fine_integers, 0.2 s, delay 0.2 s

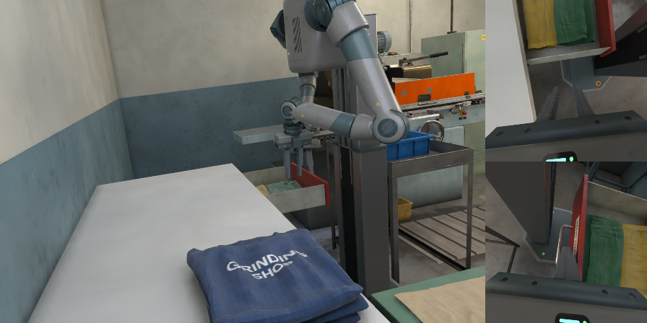R 4 -234 767, 12 50 -86, 99 -1 14, 0. L 213 107 883, 0 -19 -98, -100 0 0, 35. Base. Camera 683 1445 1287, -20 -95 -23, -97 23 -11
417,-23440,76710,-19417,-20009,-6721,0,21276,10737,88268,21235,-21172,2007,3473,0,0,0

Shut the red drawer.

1843,-23431,76694,-19388,-20238,-6842,0,21282,10743,88264,21238,-21175,2010,3473,-10,0,-4
